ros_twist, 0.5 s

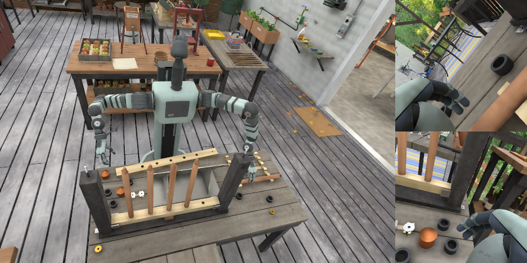R 300 -400 821, 21 45 -87, 91 -42 0, 65, tips 13 0 104, 20 78 105, 5 78 105, -8 34 55. L 488 428 698, 24 1 -97, -97 -1 -24, 36, tips 13 -15 104, 20 -63 105, 5 -64 105, -8 -34 55. Base. Camera 1131 -265 1814, -67 29 -68, 26 95 15

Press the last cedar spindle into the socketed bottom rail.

right_twist: {linear: {x: 0.000, y: 0.000, z: 0.000}, angular: {x: 0.00, y: 0.00, z: 0.00}}
right_gripper: {position: 0.066}
right_thumb: {thumb_x: 0.000, thumb_y: 0.000, thumb_z: 0.000}
right_index: {index_x: 0.000, index_y: 0.000, index_z: 0.000}
right_middle: {middle_x: 0.000, middle_y: 0.000, middle_z: 0.000}
right_ring: {ring_x: 0.000, ring_y: 0.000, ring_z: 0.000}
left_twist: {linear: {x: 0.004, y: -0.001, z: -0.037}, angular: {x: 0.00, y: 0.00, z: 0.00}}
left_gripper: {position: 0.036}
left_thumb: {thumb_x: 0.000, thumb_y: 0.000, thumb_z: 0.000}
left_index: {index_x: 0.000, index_y: 0.000, index_z: 0.000}
left_middle: {middle_x: 0.000, middle_y: 0.000, middle_z: 0.000}
left_ring: {ring_x: 0.000, ring_y: 0.000, ring_z: 0.000}
cmd_vel: {linear: {x: 0.000, y: 0.000}, angular: {z: 0.000}}
